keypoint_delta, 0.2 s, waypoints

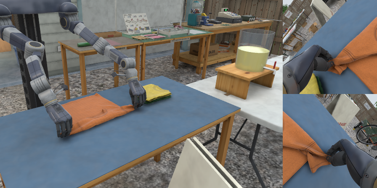R -323 614 933, 0 100 0, 82 0 -58, 0, tips 15 42 123, 22 55 126, 4 54 125, -13 54 122, -29 57 110. L -18 612 1216, 0 100 1, -52 -1 86, 0, tips 17 -44 123, 22 -59 127, 3 -52 123, -13 -56 123, -29 -57 110. Base. Camera 639, 1 41 91, 100 -3 0

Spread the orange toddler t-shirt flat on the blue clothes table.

R500500500478500516523500484t500483501i499513499m501514500r500514500l502514500 L500500500485500525515500475t498519501i498491498m501483502r501488498l501487499
